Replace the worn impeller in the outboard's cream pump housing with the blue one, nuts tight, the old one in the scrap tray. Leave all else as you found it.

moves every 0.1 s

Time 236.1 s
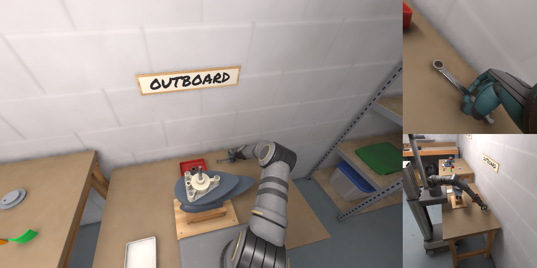C544 R547705405500600499479500598003t515527590i515548591m506536556e560602327 E488544

R500487500
R500484500
R500481500
R500482500
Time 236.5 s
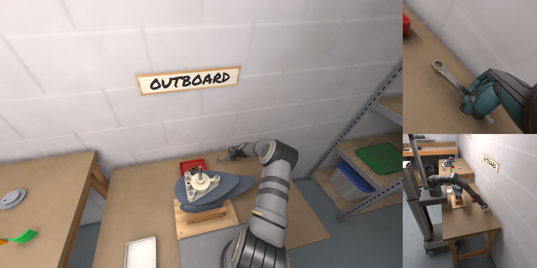C544 R547700405500600500479500598003t515527590i515548591m506536554e559597326 E488544

R500486500
hold
hold
R500499500
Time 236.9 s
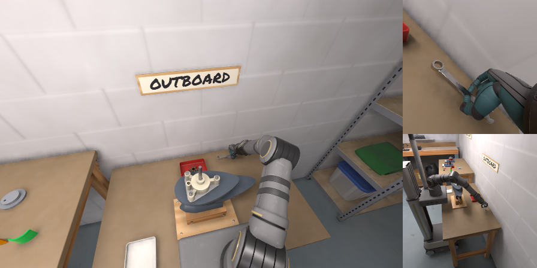C544 R547697405500600499479500598003t515527590i515548591m506536554e558595325 E488544

R500499500
hold
R500499501
R499495504500497500500
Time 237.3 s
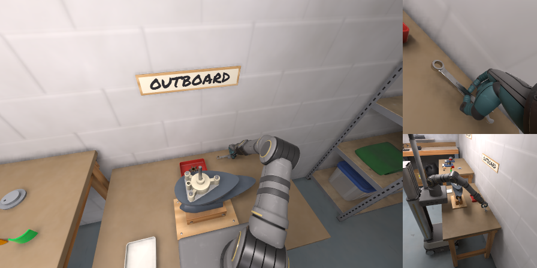C544 R547697406500600499479500598003t515527590i515548591m506536554e558595325 E488544

R498491508500493500500
R496485512501487500500
R495482513501483500500
R495483508501479500500
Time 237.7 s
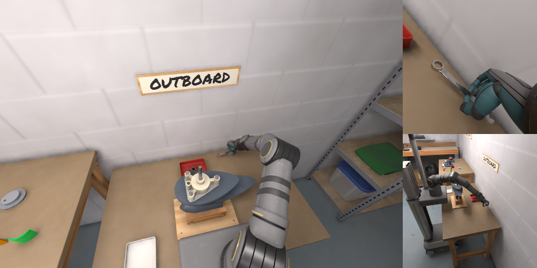C544 R545692409500600500464500593003t515527590i515548591m506536554e559595325 E488544

R496488499500478500500
R496492490500477500500
R496495484500477501500
R495500476500477501500
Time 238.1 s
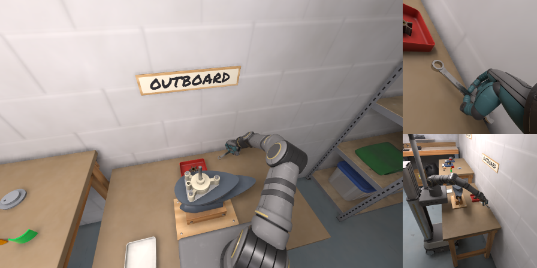C544 R544689406500600500439500580003t515527590i515548591m506536554e563597324 E488544

R494506468500477500500e516498490
R493511459500478500500
R492514455500479500500
R493514459500483500500
